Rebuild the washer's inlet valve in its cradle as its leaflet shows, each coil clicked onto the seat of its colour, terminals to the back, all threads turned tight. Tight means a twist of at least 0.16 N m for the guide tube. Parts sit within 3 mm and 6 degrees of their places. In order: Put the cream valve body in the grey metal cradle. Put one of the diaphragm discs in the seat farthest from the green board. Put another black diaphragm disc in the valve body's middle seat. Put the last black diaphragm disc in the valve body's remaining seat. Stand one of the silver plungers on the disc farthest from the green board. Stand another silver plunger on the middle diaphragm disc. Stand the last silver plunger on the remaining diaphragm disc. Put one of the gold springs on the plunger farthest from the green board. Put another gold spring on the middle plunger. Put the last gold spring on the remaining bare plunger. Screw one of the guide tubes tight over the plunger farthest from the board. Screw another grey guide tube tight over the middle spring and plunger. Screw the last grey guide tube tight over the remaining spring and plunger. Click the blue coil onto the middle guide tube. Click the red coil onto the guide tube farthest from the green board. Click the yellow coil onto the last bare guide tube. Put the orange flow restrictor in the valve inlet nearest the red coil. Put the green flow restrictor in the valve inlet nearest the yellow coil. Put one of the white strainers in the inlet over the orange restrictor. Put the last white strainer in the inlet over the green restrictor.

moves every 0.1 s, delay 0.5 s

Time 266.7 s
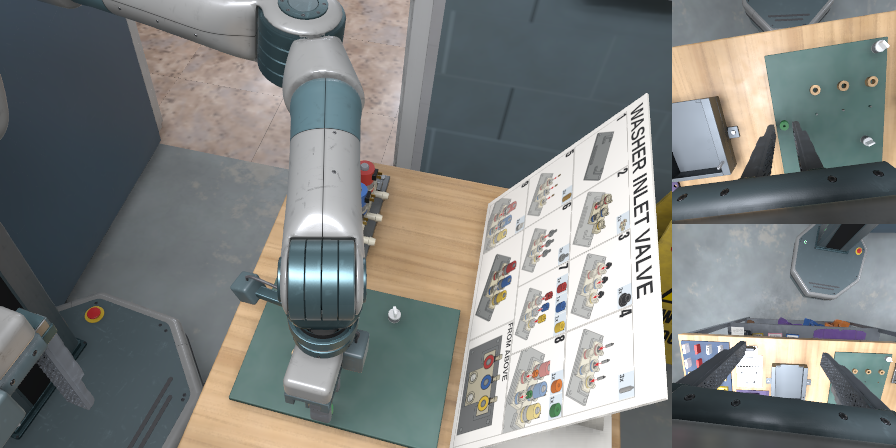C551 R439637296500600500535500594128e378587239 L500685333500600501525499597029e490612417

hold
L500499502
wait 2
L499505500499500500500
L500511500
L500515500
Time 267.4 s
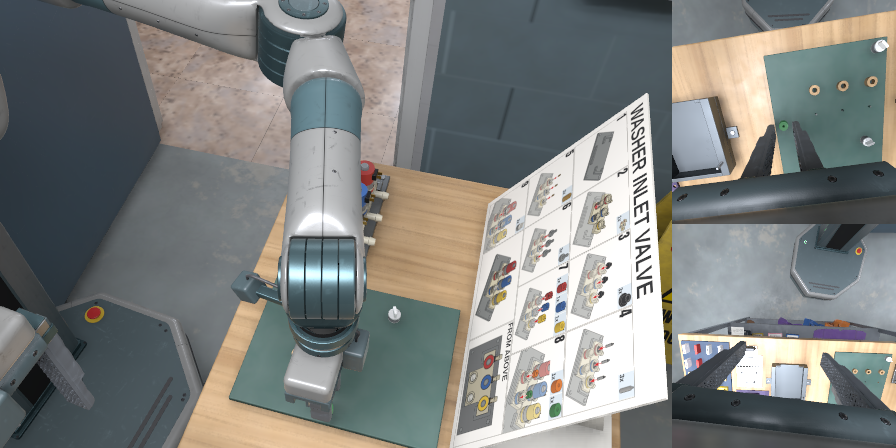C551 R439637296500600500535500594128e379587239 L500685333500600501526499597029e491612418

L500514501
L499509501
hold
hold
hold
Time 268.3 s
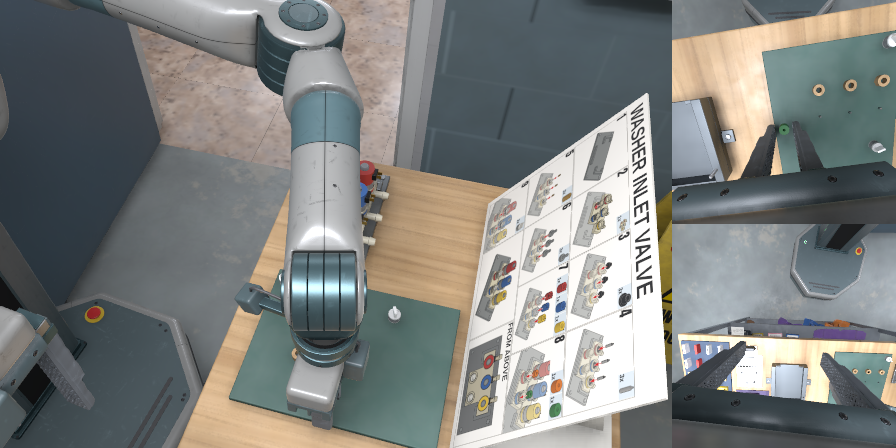C551 R439637296500600500535500594128e379587239 L500690333500600500525500597029e490615418

hold
L499497502
L499492502
L499485502
L499474503
L499460508
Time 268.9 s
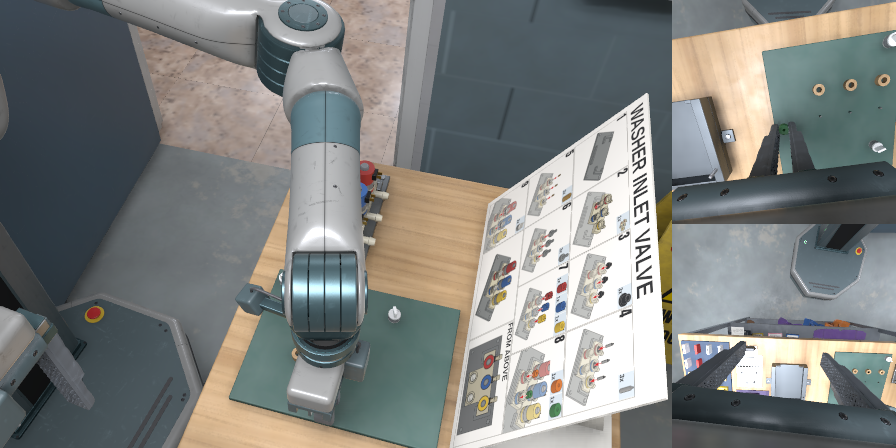C551 R439637296500600500535500594128e379587239 L500690333500600500525500597016e490615417

L499452519
L499452536
L498461553
L498475565
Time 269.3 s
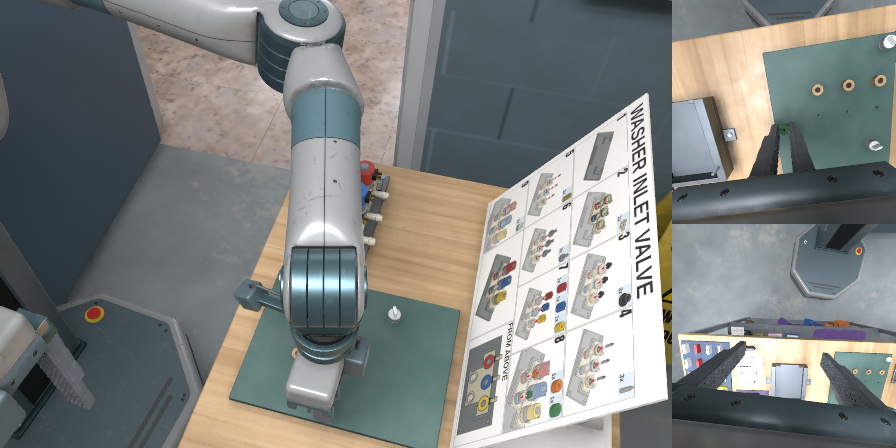C551 R439637296500600500535500594128e379587239 L500688333500600500525500597016e490614418

L498487572
L497494574
L497496574
L497497574
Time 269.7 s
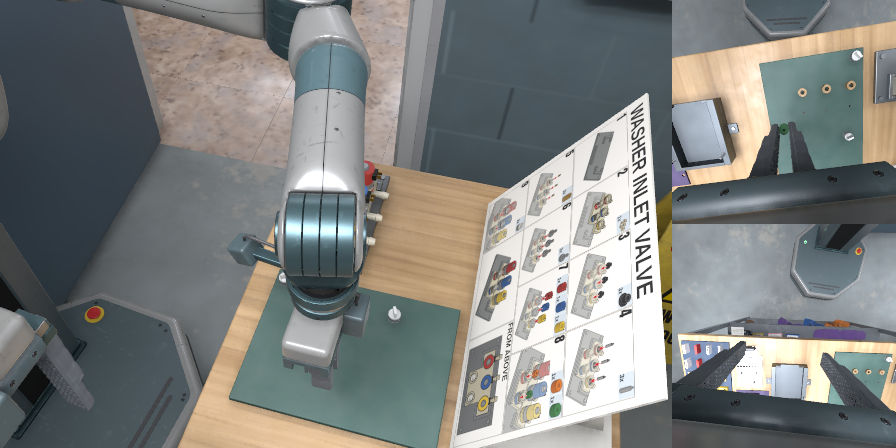C551 R439637296500600500535500594128e379587239 L500673340501600500526500597016e493606423

L497498575
L497498576e492497571
L497500576
L497501575
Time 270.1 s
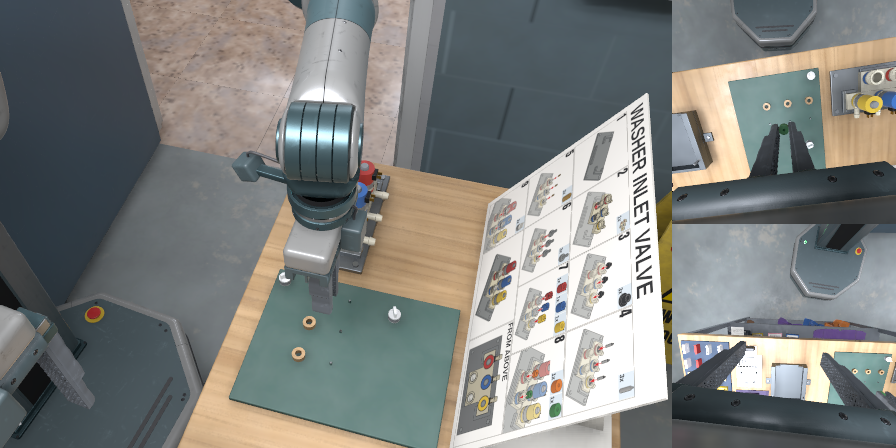C551 R439637296500600500535500594128e378587239 L499668362501600499526501597016e497603445

L497509567
L497521553
L498528535
L499528518
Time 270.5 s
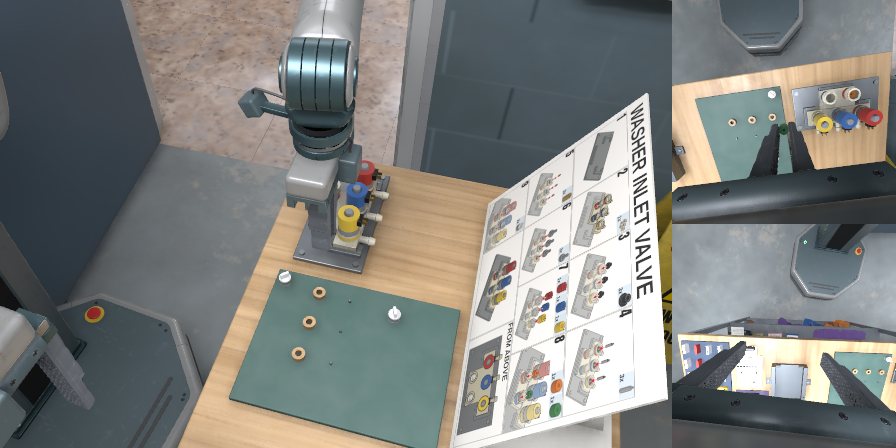C551 R439637296500600500535500594128e378587239 L499668386501600499525501597016e496603469

L499522507
L499514502
L499507501
L499502501
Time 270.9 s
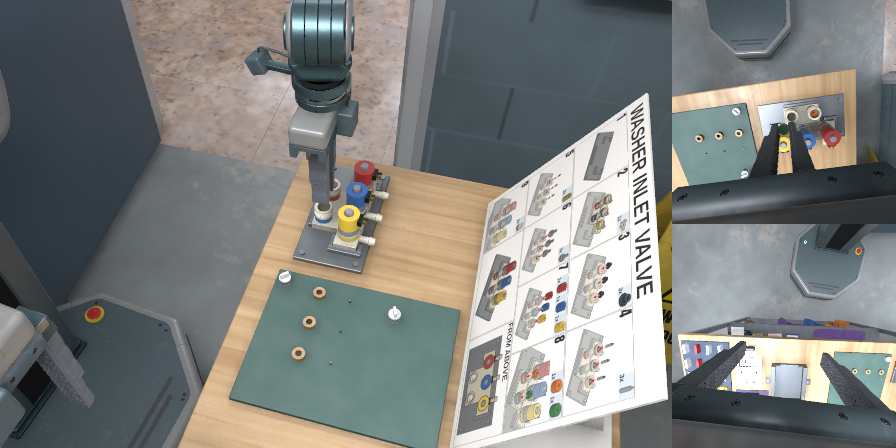C551 R439637296500600500535500594128e378587239 L498671407500600499525501597016e490604491

hold
hold
hold
hold
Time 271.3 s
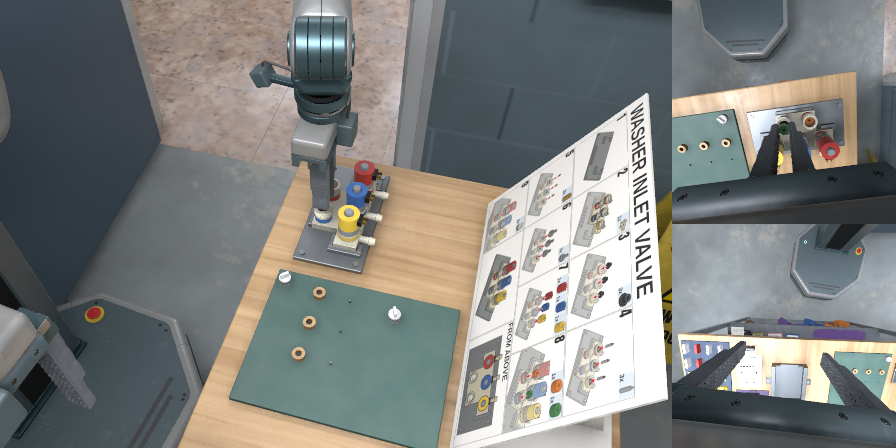C551 R439637296500600500535500594128e378587239 L498679410500600500526500597016e488608495

hold
L499499499
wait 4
L499500501
L499502501
L499504501
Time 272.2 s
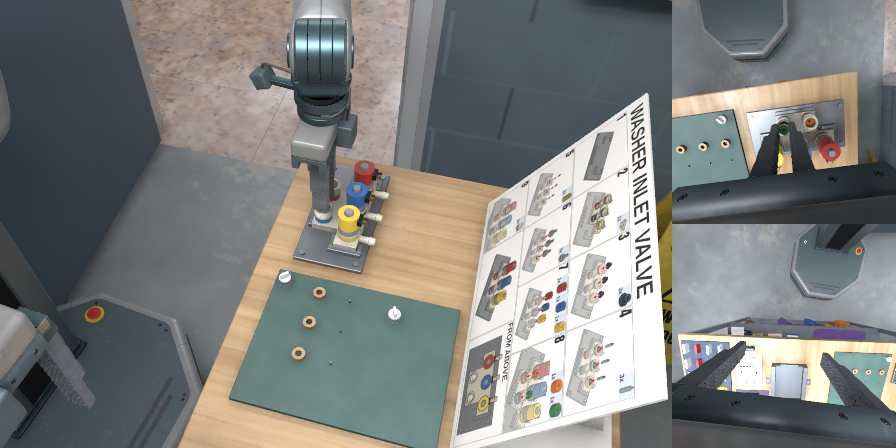C551 R439637296500600500535500594128e379587239 L498679410500600500525500597016e488609494

L499506501
L499506501
L499506501
L499505501
L499505501
L499504500
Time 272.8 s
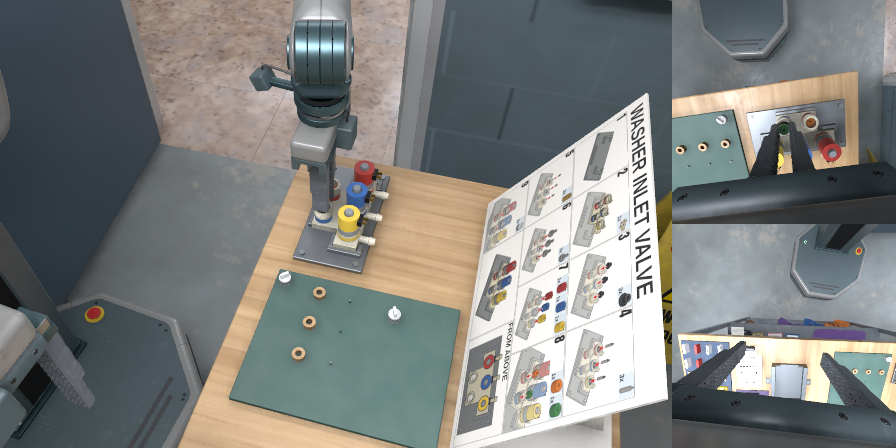C551 R439637296500600500535500594128e378587239 L498680410500600500525500597016e488609494

L499499501
hold
hold
hold
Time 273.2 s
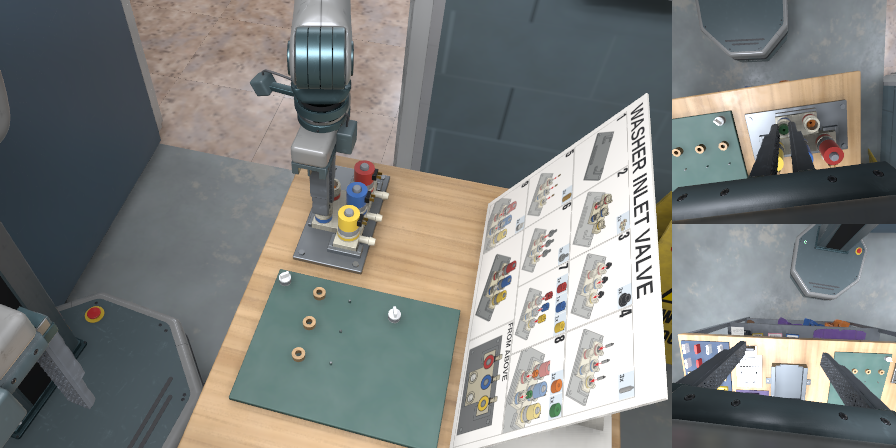C551 R439637296500600500535500594128e378587239 L498682410500600500525500597016e488610495

hold
L499499500
L499499500500500500507
hold
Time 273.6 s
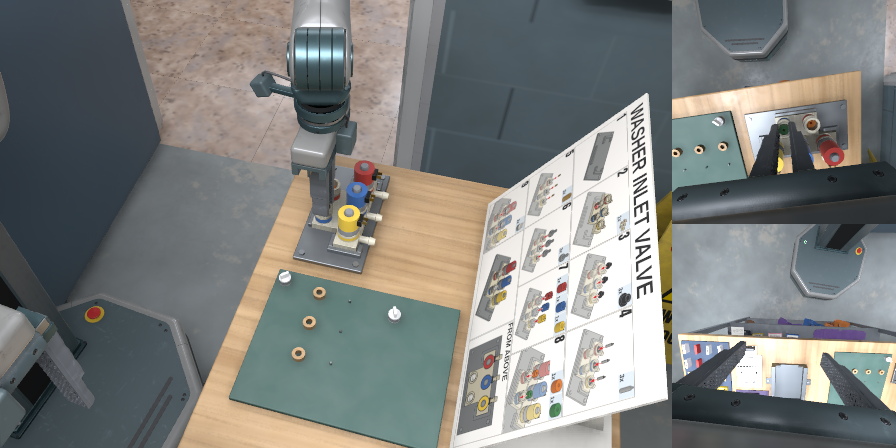C551 R439637296500600500535500594128e379587239 L498682410500600500526500597016e488610495

hold
hold
L500497500
L500493500
L500488500
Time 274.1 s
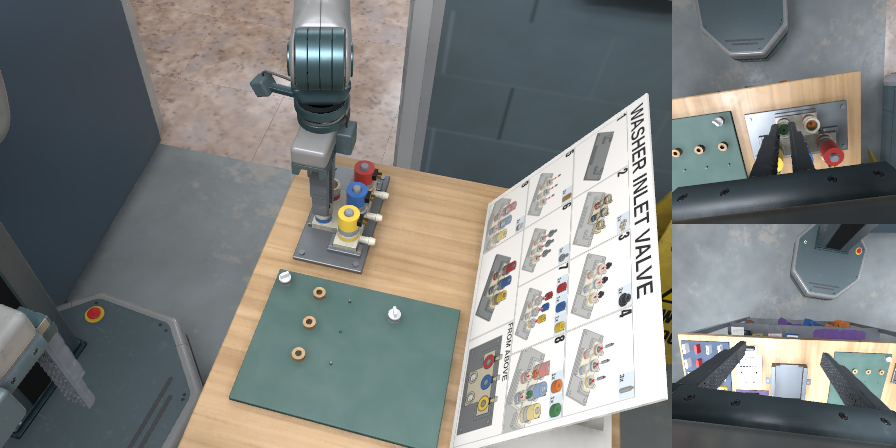C551 R439637296500600500535500594128e379587239 L498682410500600500525500597021e488610495

L500477500
L500466498499499500500
L506463488499487500500
L514470475500469500500
L521482461500453500500
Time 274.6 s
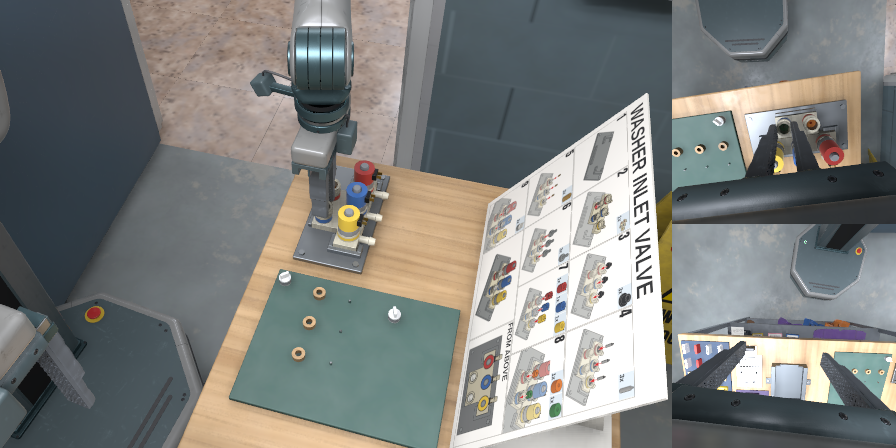C551 R439637296500600500535500594128e379587239 L498682410500600500525500597023e488610494

L525492454500445500496e516495449
L527498451500442500500
L528501452500441499500
L528503452500441499500
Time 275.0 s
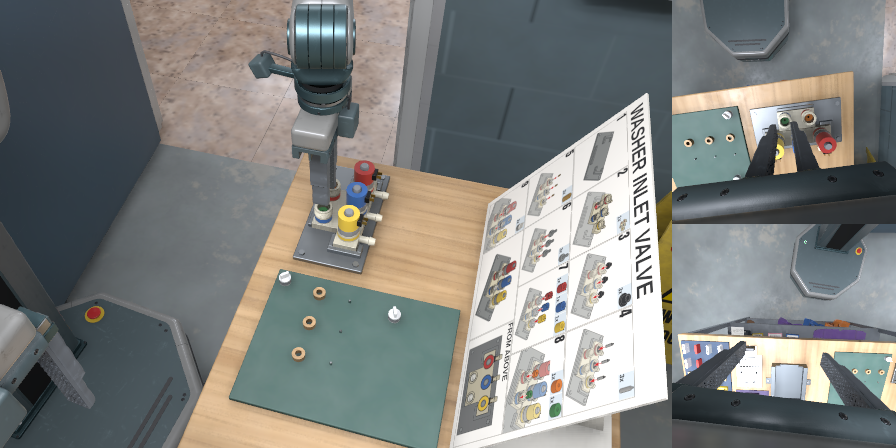C551 R439637296500600500535500594128e379587239 L498673409500600499522501597023e489606494

L527504452500441499500
L527509453499442499500
L526515454499442499500
L523524461500445499500
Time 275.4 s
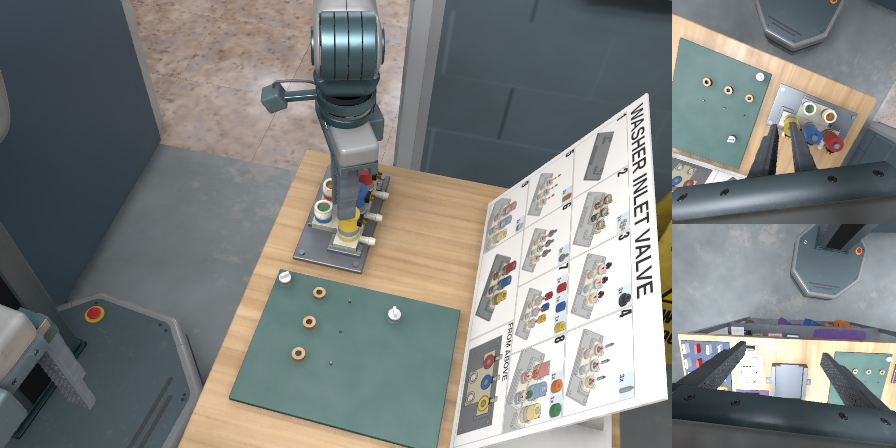C551 R439637296500600500535500594128e379587239 L506669395500600500466500594019e494604480

L518532469500451499500
L511533481500465498500
L506528490499480498500
L502519497
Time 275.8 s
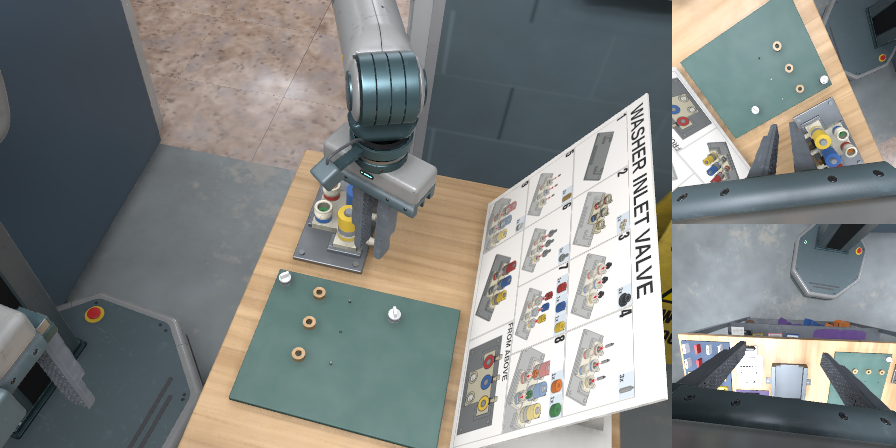C551 R439637296500600500535500594128e379587239 L516670379499600501415499552019e497605462

L501511500
hold
hold
L499500501
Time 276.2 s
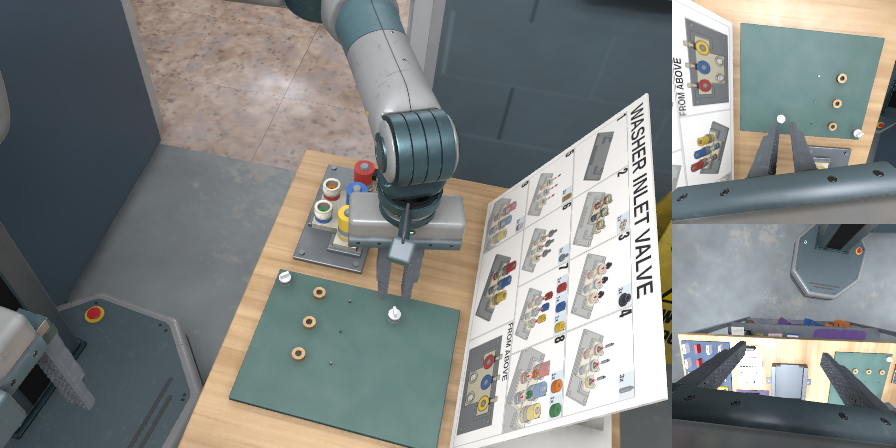C551 R439637296500600500535500594128e378587239 L523679367499600501400499498019e497610448

hold
hold
hold
L499500501
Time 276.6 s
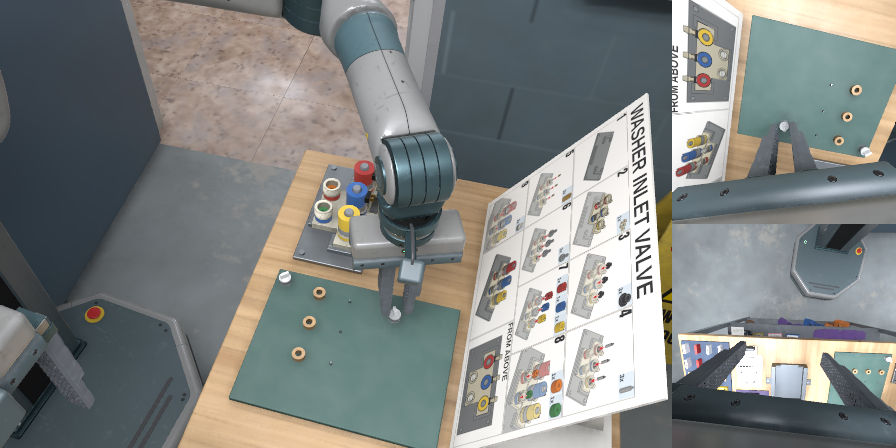C551 R439637296500600500535500594128e378587239 L523684366500600500400500491019e496613447

L499503502
L499507504500501501500
L499509504
L500508503
L500505502
hold
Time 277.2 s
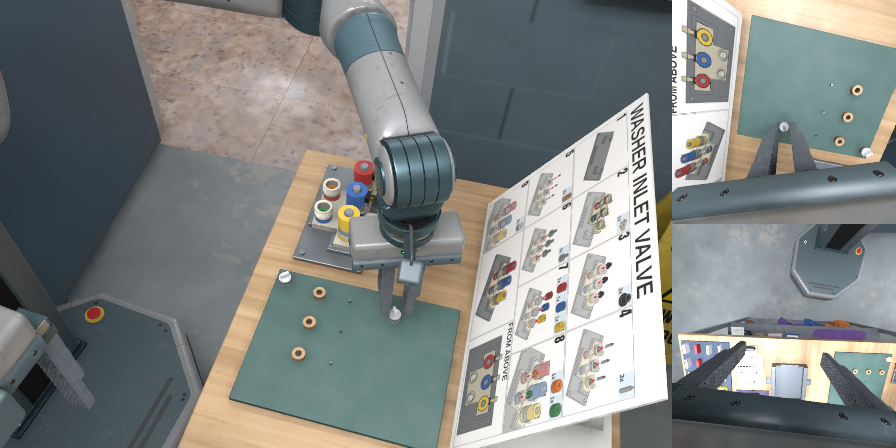C551 R439637296500600500535500594128e378587239 L523685366501600500400501491019e496613448

hold
L499500501500500499481
hold
hold
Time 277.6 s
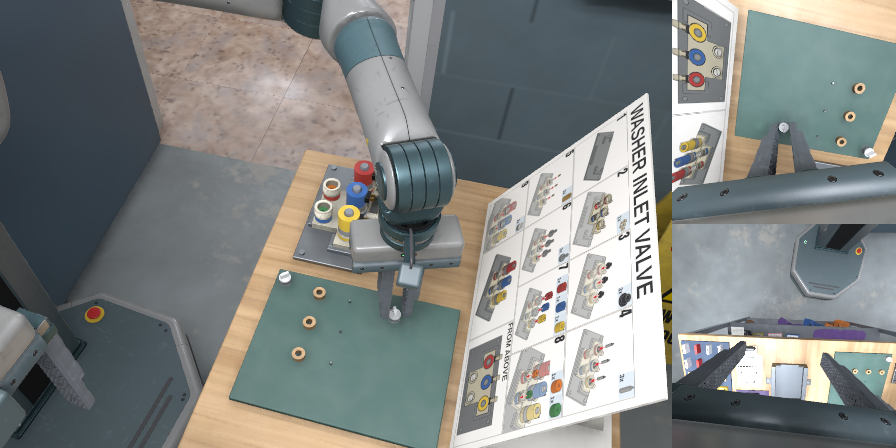C551 R439637296500600500535500594128e378587239 L523687367500600500400500492019e496615448

hold
hold
L499498501
L499496501
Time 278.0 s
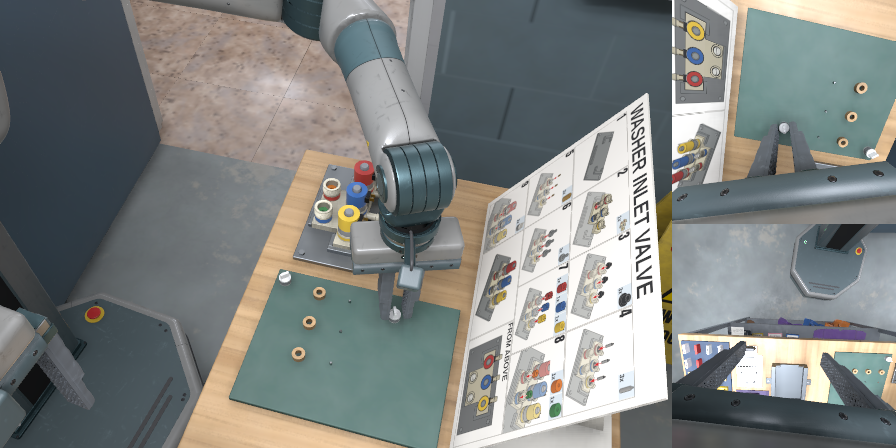C551 R439637296500600500535500594128e378587239 L523688367500600500400500492011e496615448

L499490501
L499483502
L498470504500501500500
L496459509
L492452521500504501500
L486453535500506501500
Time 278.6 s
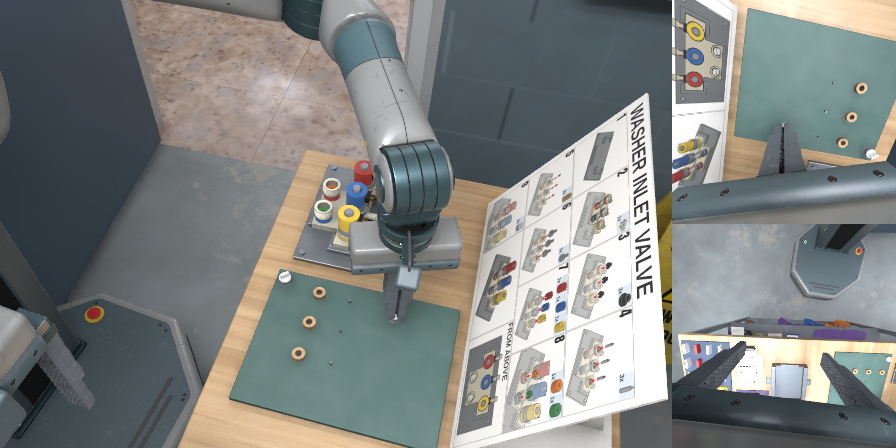C551 R439637296500600500535500594128e378587239 L523688367500600500400500492003e496615448

L480464549500509501500
L476477558500511501500
L474488564500512501500e492494563
L473494566501513501500e489497563
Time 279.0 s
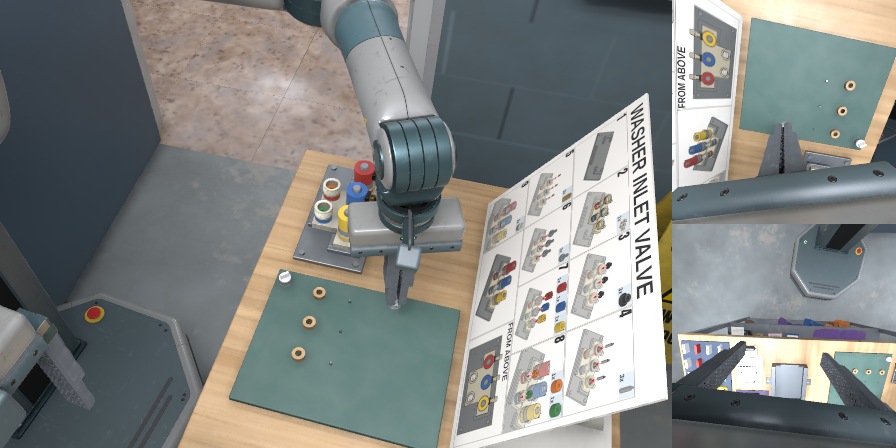C551 R439637296500600500535500594128e378587239 L523678368501600500400501493003e497611449

L473497566501513501500e485498565
L472499566501513501500e482501563
L473501566501511501500e479500562
L473505563501510501500
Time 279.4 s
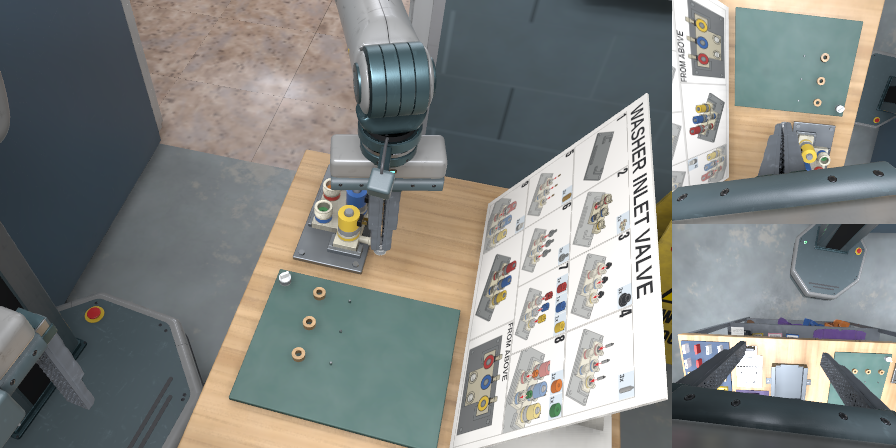C551 R439637296500600500535500594128e378587239 L516667384501600500400501503003e497604464

L478516551501507501500
L485526535
L491529519500502501500
L496525508
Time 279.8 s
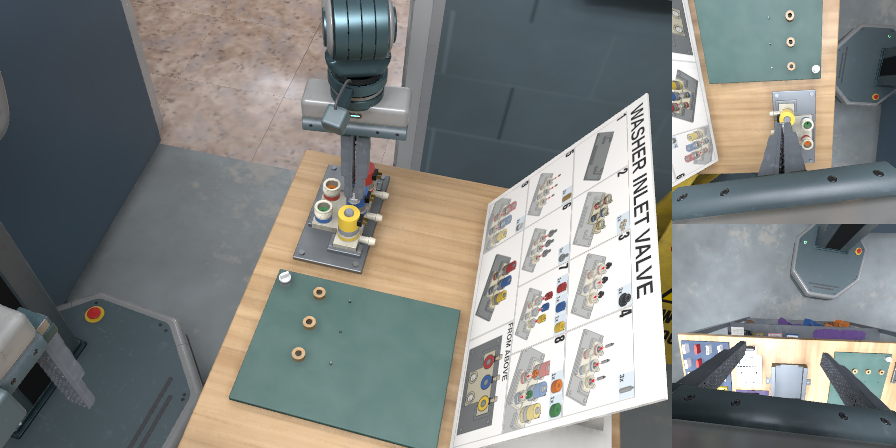C551 R439637296500600500535500594128e378587239 L508665405501600500402501517003e492603486

L498516503
L499509501
hold
L499501500
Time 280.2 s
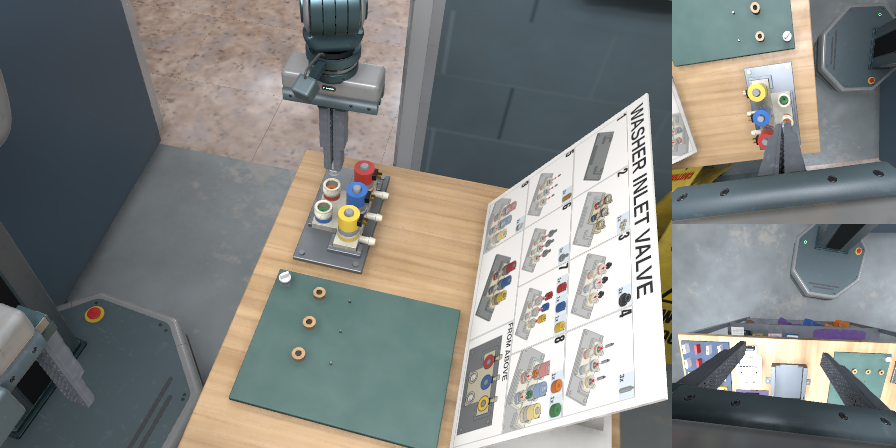C551 R439637296500600500535500594128e379588239 L501671421500600500403500525003e485605503

hold
hold
hold
hold
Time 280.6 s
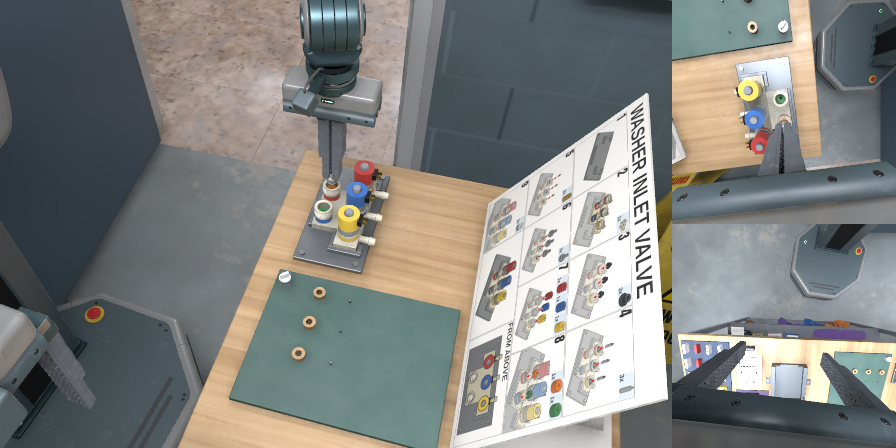C551 R439637296500600500535500594128e379588239 L501677422500600500403500525003e483608505

L499501501
L499503501
L499505501
L499505500
L499505500
L499505500
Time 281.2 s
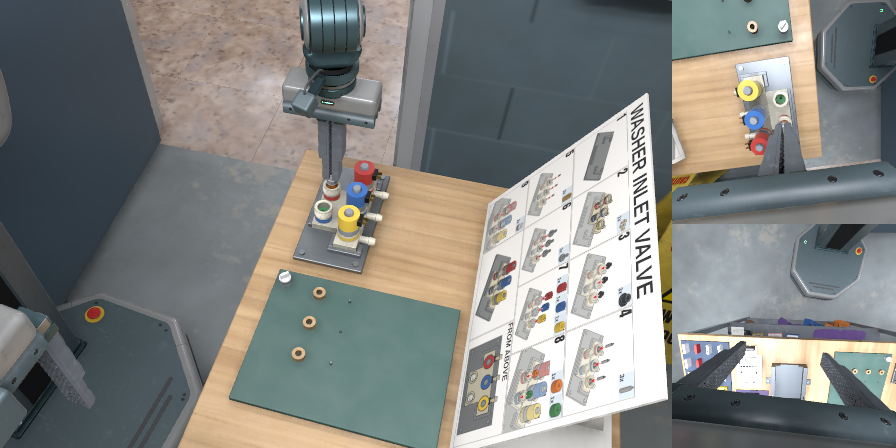C551 R439637296500600500535500594128e379588239 L501677422500600500403500525003e483609505

L499506500
L499506500
L499506500
L499505500
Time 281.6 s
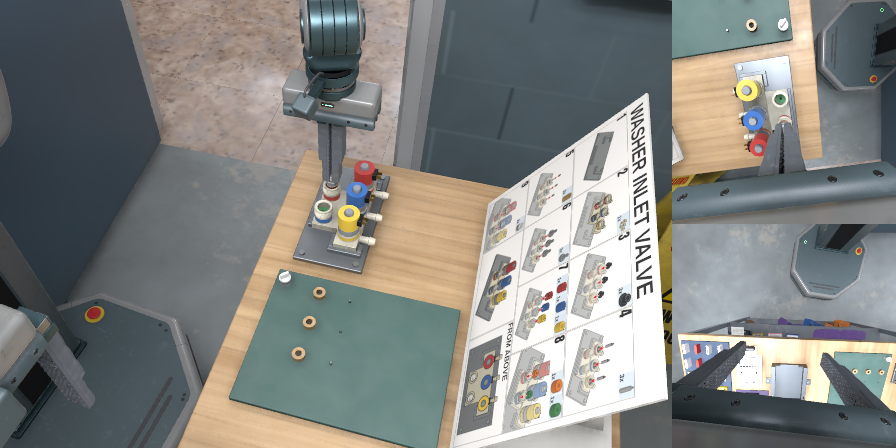C551 R439637296500600500535500594128e379588239 L501679422500600500403500525003e483609505

hold
L499499500
hold
hold
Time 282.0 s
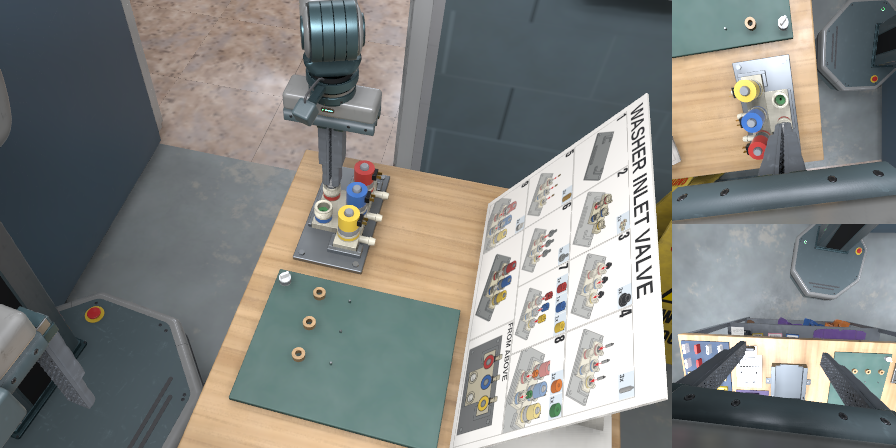C551 R439637296500600500535500594128e379588239 L501681422500600500403500525003e483611505

hold
hold
hold
hold
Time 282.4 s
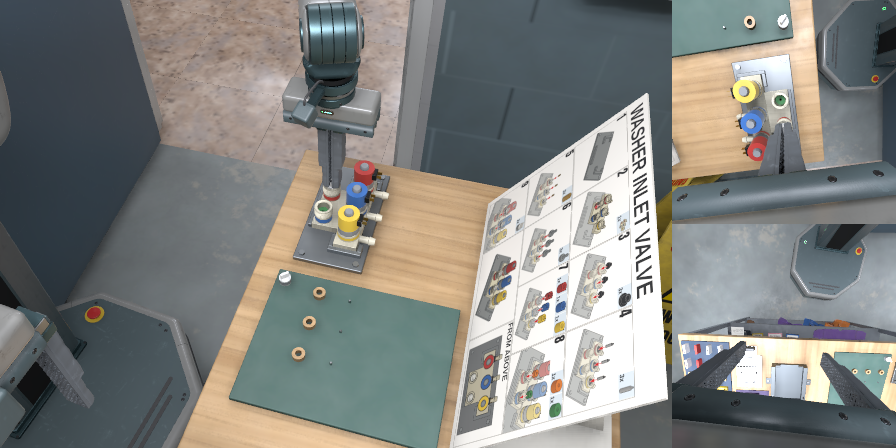C551 R439637296500600500535500594128e379588239 L501681422500600500403500525003e483611505

hold
L499499501500500500511
hold
hold
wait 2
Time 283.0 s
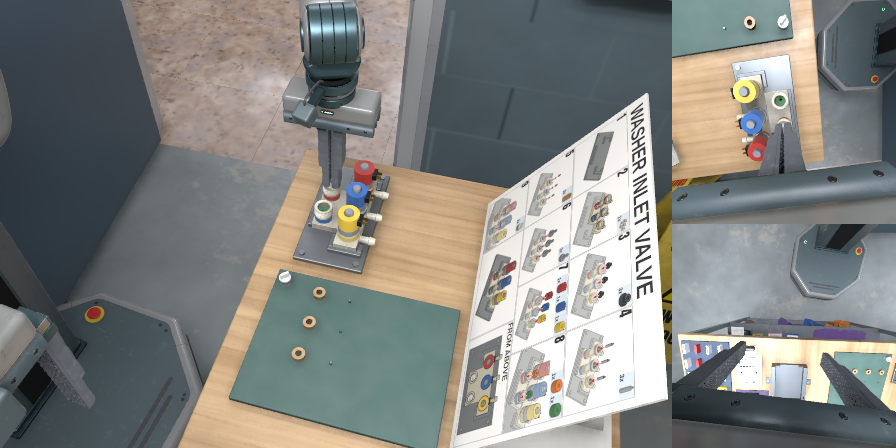C551 R439637296500600500535500594128e379588239 L501681422500600500403500525003e483611505

L499497500
L499493500
L499487500
L497478497500501500500
L495469490500503500500
L489469476500511500500
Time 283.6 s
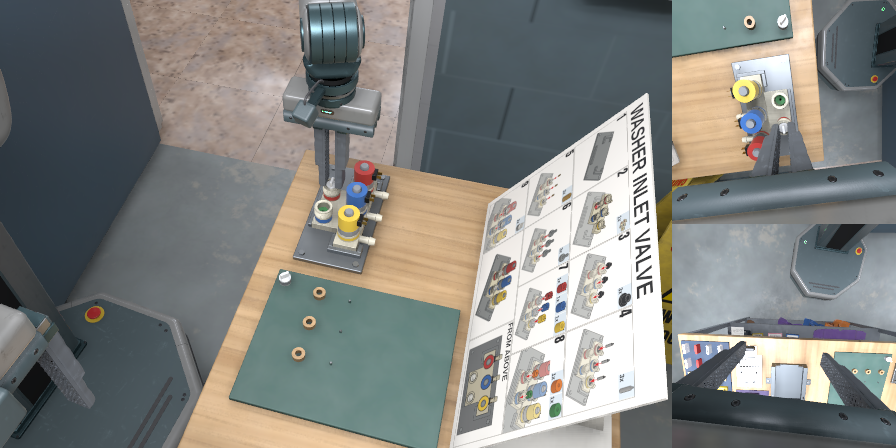C551 R439637296500600500535500594128e379588239 L501681422500600500403500525014e483611505

L482477459500521500500
L476489446500532500504
L473498438500540500500e524498438
Re501502500 L472505436500543500500e521502435
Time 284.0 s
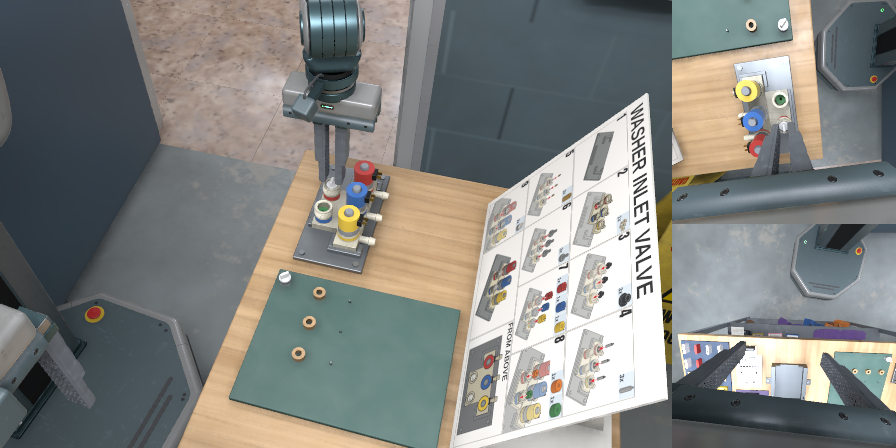C551 R439637296500600500535500594128e379588239 L501678422500600500403500525014e483609505

L472511437500544500500
L475519444500539500500
L479529455499531500500
L486532470499521500500
